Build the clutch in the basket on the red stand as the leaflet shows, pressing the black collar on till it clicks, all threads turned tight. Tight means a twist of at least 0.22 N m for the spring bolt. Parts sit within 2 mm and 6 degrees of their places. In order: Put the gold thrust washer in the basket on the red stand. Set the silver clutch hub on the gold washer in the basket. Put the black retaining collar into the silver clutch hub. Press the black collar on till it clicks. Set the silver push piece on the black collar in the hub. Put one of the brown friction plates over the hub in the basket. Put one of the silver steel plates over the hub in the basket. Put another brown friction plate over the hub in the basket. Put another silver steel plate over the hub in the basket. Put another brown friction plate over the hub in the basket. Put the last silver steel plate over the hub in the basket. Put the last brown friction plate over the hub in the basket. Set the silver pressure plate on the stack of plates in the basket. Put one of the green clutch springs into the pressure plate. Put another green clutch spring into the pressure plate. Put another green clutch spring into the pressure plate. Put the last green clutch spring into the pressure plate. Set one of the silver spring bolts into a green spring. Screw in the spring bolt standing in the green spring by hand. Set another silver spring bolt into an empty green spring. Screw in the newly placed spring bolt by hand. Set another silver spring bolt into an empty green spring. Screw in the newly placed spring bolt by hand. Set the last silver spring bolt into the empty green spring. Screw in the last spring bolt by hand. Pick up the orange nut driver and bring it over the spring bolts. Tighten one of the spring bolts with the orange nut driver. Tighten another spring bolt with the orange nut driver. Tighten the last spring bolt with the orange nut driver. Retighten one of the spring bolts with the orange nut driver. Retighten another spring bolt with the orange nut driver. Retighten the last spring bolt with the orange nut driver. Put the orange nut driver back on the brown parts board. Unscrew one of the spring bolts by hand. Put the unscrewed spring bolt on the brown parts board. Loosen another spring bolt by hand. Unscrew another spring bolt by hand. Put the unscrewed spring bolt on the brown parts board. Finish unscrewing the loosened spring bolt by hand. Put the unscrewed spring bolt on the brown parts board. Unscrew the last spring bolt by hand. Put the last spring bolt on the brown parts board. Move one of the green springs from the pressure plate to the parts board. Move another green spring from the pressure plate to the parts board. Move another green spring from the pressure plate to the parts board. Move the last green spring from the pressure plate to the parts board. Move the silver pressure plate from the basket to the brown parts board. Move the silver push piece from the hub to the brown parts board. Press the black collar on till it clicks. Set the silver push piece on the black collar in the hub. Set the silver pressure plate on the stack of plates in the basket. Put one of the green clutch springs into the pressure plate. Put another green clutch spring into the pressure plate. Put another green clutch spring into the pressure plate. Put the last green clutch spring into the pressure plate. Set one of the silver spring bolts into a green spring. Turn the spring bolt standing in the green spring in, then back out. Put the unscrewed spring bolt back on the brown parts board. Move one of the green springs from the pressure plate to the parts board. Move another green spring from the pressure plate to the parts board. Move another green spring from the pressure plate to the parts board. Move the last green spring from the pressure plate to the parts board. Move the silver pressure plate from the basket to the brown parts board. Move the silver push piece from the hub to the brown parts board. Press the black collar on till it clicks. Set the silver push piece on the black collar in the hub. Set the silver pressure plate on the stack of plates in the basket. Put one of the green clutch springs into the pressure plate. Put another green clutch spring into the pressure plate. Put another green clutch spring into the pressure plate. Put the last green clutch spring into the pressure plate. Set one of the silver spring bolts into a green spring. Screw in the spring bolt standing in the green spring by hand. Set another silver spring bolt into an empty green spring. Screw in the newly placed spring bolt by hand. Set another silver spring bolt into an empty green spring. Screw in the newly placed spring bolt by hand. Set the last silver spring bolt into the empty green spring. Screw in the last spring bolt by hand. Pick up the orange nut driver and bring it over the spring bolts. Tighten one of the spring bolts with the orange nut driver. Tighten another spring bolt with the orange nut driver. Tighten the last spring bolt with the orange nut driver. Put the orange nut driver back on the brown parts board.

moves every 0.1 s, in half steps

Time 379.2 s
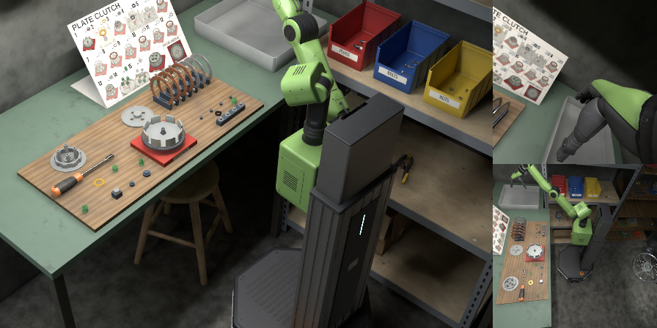C543 R508785776500600500431500572096t515488623i521606624m504606625r487607622e556785715

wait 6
R500498500
R500492500e500492500
R500486500e498486502
R500478500e498478502
R500474500e500472500
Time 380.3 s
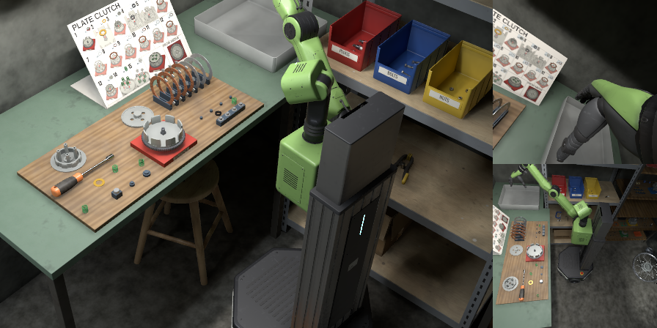C543 R508782776500600500431500572096t515488623i521606624m504606625r487607622e556782715

R500466500e500464500
R500458500e500460500
R498452500e500454498
R498446500e502450498
R498442500e504446496
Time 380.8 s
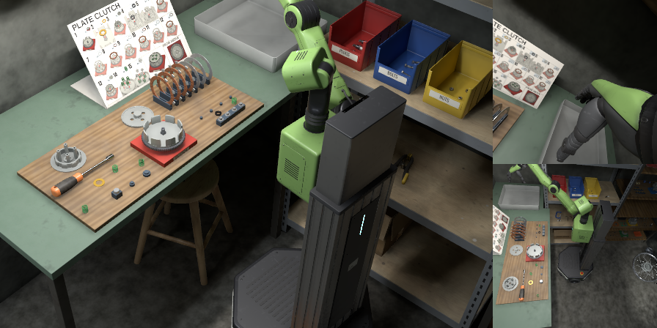C543 R507771776500600500431500572096t515488623i521606624m504606625r487607622e556771715

R500444500e504448496
R500448502e502452498
R498450502e500454500
R498452502e500454500
R498448502e500452498
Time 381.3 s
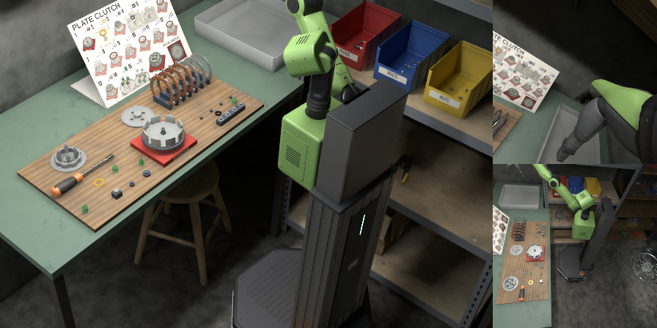C543 R508758776499600501431499572096t515488623i521606624m504606625r487607622e557758715

R498448502e500452500
R498450502e500452500
R498450502e500452500
R498450502e500452500
R498448502e500452500
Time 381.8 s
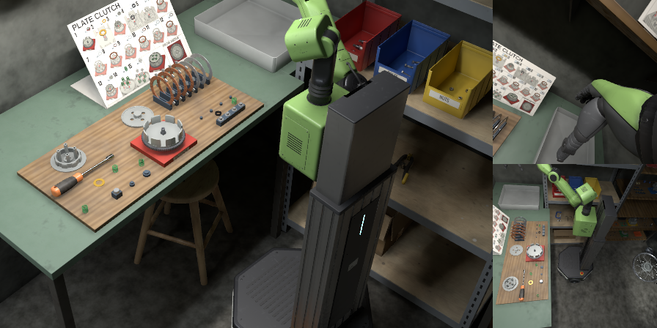C543 R508746776499600501431499572096t515488623i521606624m504606625r487607622e557746715

R500452500e500454500
R498452502e500454500
R498450502e500452500
R498448502e502452498
R500448500e502452498
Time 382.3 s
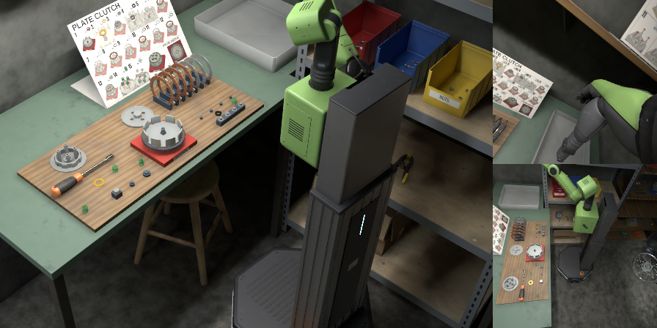C543 R508733776499600501431499572096t515488623i521606624m504606625r487607622e557733715

R500448500e502452498
R498452502e500454500
R498450502e500452500
R498450502e500452500
R498448500e500452500
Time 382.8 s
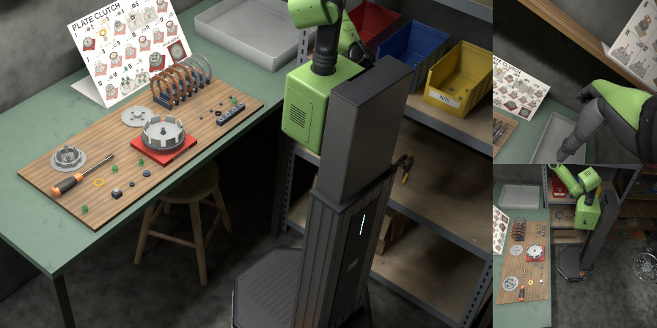C543 R508721776499600501431499572096t515488623i521606624m504606625r487607622e557721715

R498452500e500454500
R498450502e500452500
R500450502e502452500
R500450502e502452500
R500448502e500452500
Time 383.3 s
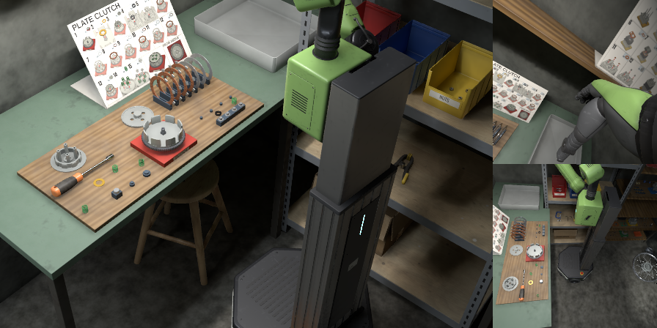C543 R508708776499600501431499572096t515488623i521606624m504606625r487607622e557708715

R498448500e500452500
R498450500e500454500
R498452500e500454500
R498452502e500454500
R498456502e500456502
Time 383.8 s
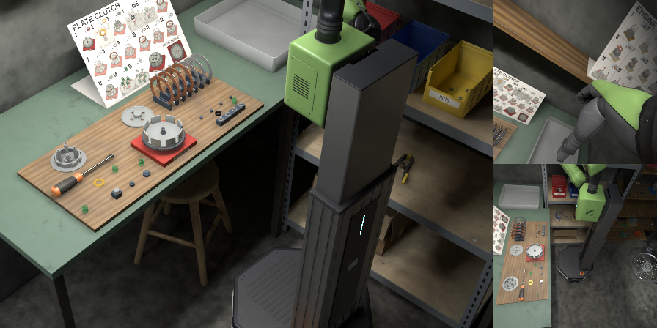C543 R508696776499600501431499572096t515488623i521606624m504606625r487607622e556696715

R500464502e496460504
R500470500e498468502
R500478500e500478500
R500484500e500486500
hold
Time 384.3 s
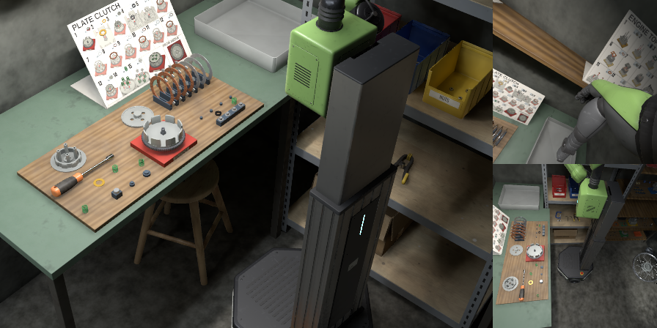C543 R508689776500600500431500572096t515488623i521606624m504606625r487607622e556689715

hold
hold
hold
Ri498500500m500487500r500495501
Ri496500500m500461491r500472499
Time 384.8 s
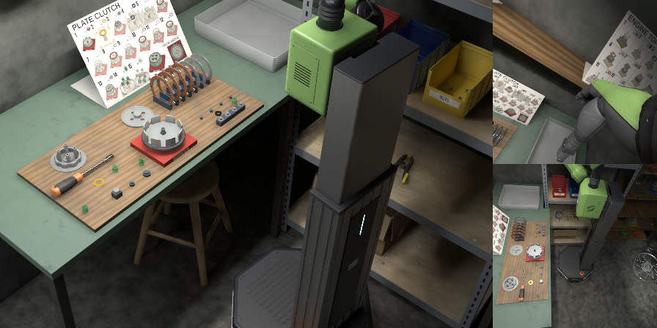C543 R508689776500600500431500572096t515488623i520606624m504598625r487603622e556689715

Ri495500500m501444468r501440477
Rm502454454r502442452
Ri498500500m502478460r505468452
Rr502493468
Rr500499488
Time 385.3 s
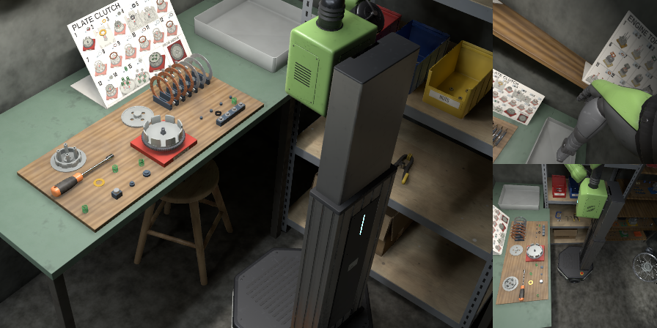C543 R508689776500600500431500572072t515488623i516605624m506544575r490541569e556689715

Rr500500495
R496504500t500506501i500494501r500500498
R490516503498500498500t500512501i500489501
R478534507498500496500t500513501i500488501
R467560514498500492500t500511498i499487493
